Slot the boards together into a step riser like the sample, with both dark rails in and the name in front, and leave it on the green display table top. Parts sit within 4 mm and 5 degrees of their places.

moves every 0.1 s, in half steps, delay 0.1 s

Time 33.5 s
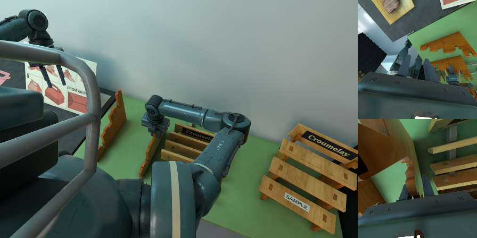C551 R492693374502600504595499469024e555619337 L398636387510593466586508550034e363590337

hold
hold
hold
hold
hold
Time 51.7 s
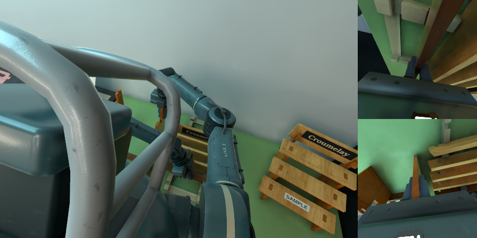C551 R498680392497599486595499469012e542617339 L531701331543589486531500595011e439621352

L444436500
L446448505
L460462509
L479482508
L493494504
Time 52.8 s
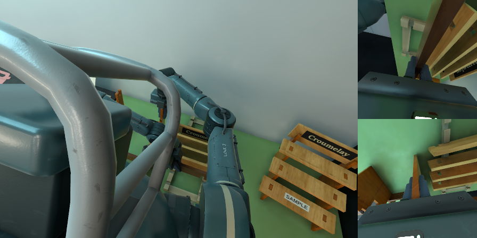C551 R498680392496599486595499469012e542617339 L516685335543589486531500595011e422609357

L429450575
L421446583e411470496
Re500502500 L418450584e416474489
L419454588e419486484
Re500502500 L418460592e432492484
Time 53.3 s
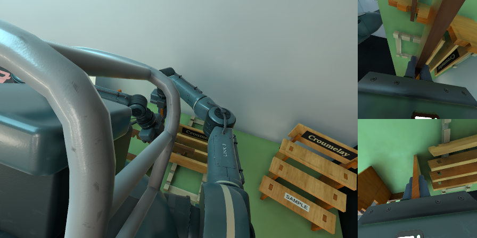C551 R498680392497599486595499469012e542617339 L496672356543589485532500595011e399603355

L419470595e448498484
L425478598e460500486
L435494606e485508495
L446510605
L462524585
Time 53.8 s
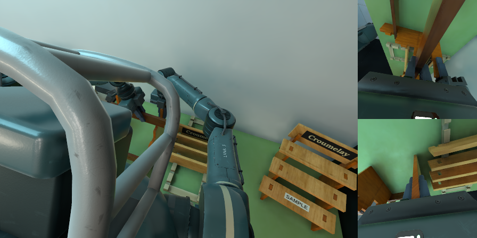C551 R498680392497599486595499469012e542617339 L478666380543589485532501595011e390603352

L478532558
L493532531
L499528510
L502516501
hold
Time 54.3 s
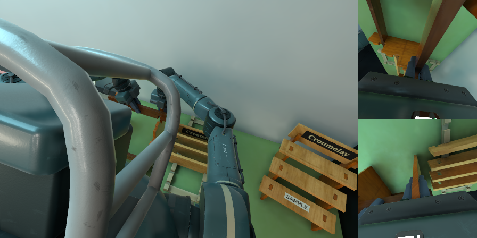C551 R498680392497599486595499469012e542617339 L472673394543589485532501595011e393609353

hold
hold
hold
L500510500
L500518500
L502524501
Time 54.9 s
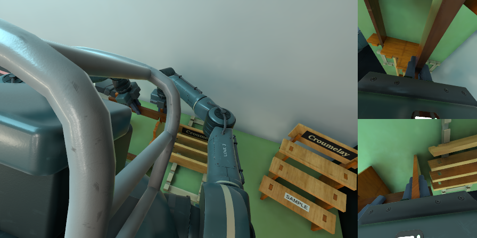C551 R498680392497599486595499469012e542617339 L472676393543589485532500595011e394611353

L501524502
L500524500
L498524499e504504501
L500518500
L500514500
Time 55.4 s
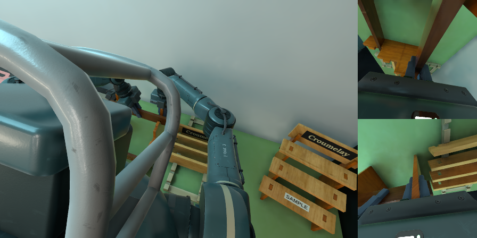C551 R498680392496599486595499469012e542617339 L473681394543589485531500595011e395613353

hold
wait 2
L500512500500500500500
L501520498
L501528498
L500534500
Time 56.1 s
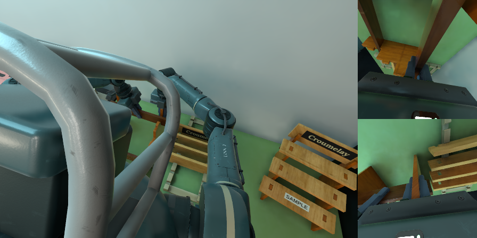C551 R498680392496599486595499469012e542617339 L473682394543589486532499595011e395614353

L500536500
L502520501
L502514501
L500510500
L501508498
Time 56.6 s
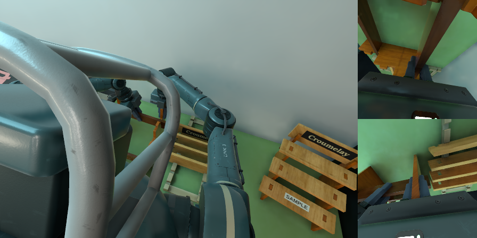C551 R498680392496599486595499469012e542617339 L473688394543589486532500595011e396616353

hold
hold
L500500500
hold
hold
hold
L500500500500500500513
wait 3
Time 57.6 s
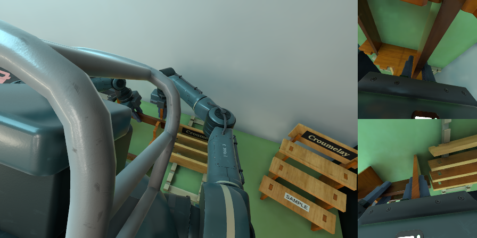C551 R498680392496599486595499469012e542617339 L473688393543589486532500595024e396616353

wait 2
R500500500500500500497
R498498501
R496498505
R493498510
hold
R497498503
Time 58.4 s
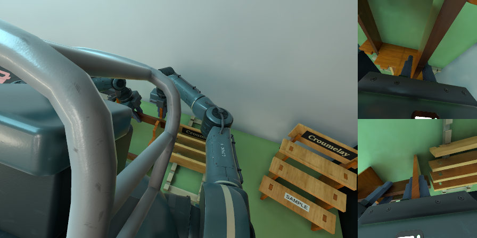C551 R497680394497599486595499469012e540617339 L473688394543589486532500595024e396616353

R499500502
R499502502
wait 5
R500500500
R498498501
R494498505500500500500
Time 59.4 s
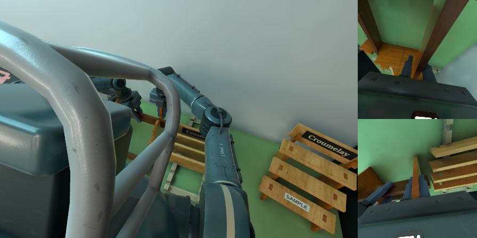C551 R497680394497599486595499469012e539617339 L473688394543589486532500595024e396616353

R491498508
R494498507
hold
R499500502
R499502502
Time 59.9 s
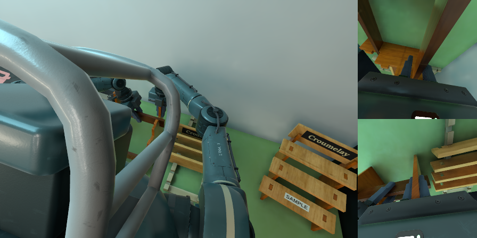C551 R496680395497599486595498470012e536617339 L473688394543589486532500595024e396616353

hold
hold
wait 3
R500502500500502500512
hold
hold
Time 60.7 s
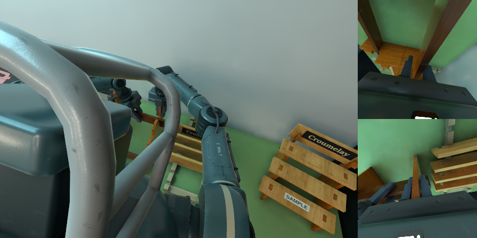C551 R496680395497599486595498470024e536617339 L473688394543589486532500595024e396616353

hold
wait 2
R501474504 L488478505
R502444509 L479456508
R501424511 L472442508
R502420509500502500510 L469440507500502500510
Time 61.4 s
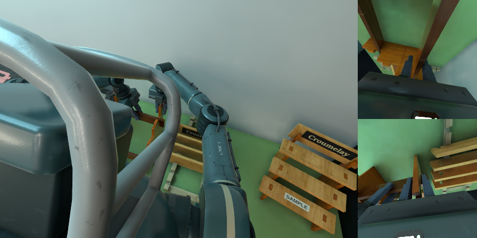C551 R496675396497599486595498469024e536614340 L470683395543589486531500595024e394614353

R508430507500510500500 L455440505501506502500e467464490
R517446505502522501500 L437440500501510504500e460462486
R540464498503540503500 L416442494501518504500e451466481
R564480488505556506500e601496484 L402446487502524507500
R592506480504568507500 L396446484502530509500
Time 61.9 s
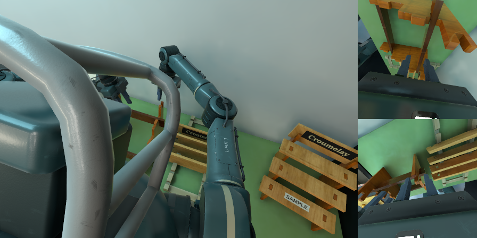C551 R502658397493599489586500449034e549606338 L452666395539591483541500591034e380604348

R604532475502576509500 L395446481502534509500
R600562472499580510500 L395446481502536509500
R589576475497580511500 L394442483501538511500
R583586475496578513500e581544439 L394442485499542510500
R580590476493576515500e569540437 L396440485497544510500
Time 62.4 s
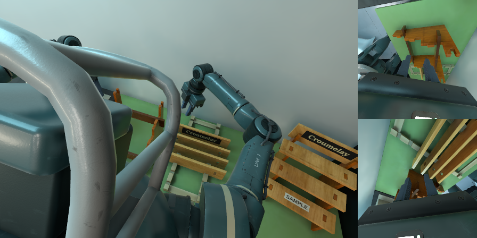C551 R528671390480598500530506405034e578617324 L424650390524594474568503573034e370597340

R578588475493572517500e559540436 L397442488495542509500
R578578475493566517500e549534440 L405446490496534507500
R565558480494550513500 L425460492497522503500
R546538487495532509500 L449474495498510501500
R523520494497514503500 L475488501
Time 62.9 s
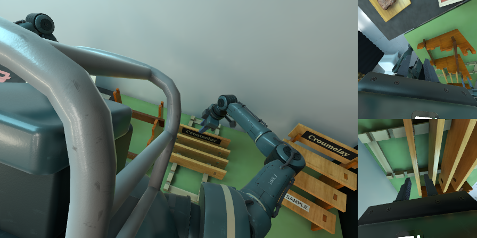C551 R547691384469595509473500404034e589625310 L400637387511594466586508550034e366593336

L493496502
R500500500
R500498500500500500500
hold
R498500499
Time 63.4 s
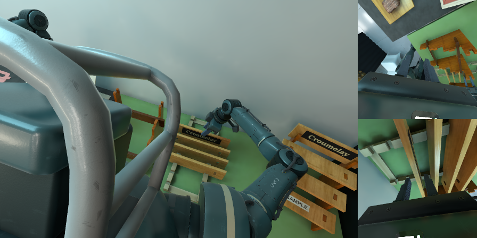C551 R549692384469595509469499405034e590625309 L398636387511593466586508550034e366593336

hold
hold
R498512501
R493524502
R489530503
R491532503
